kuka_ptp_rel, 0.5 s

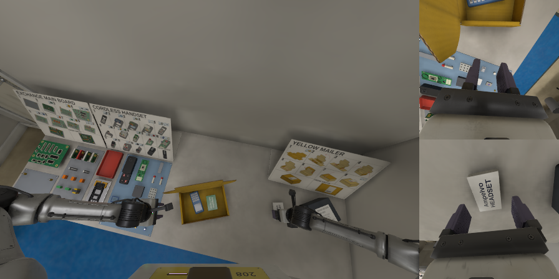R joints 3 66 -75 109 23 -46 67, 153 -369 57, 0 0 -100, 1 -100 0, 81. L joints 51 60 -123 133 21 -51 7, 176 223 176, 0 -24 -97, -100 0 0, 35. Torso joints 597. Base. Head 0 69. Camera 216 0 920, 36 0 -93, 0 -100 0

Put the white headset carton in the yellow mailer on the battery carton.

R: PTP_REL {A1 0.49, A2 -4.56, A3 -0.07, A4 -7.79, A5 1.26, A6 2.72, A7 -2.55}
R: GRIP(81.5)
L: PTP_REL {A1 0.10, A2 -0.08, A3 0.05, A4 -0.08, A5 0.13, A6 0.03, A7 -0.04}
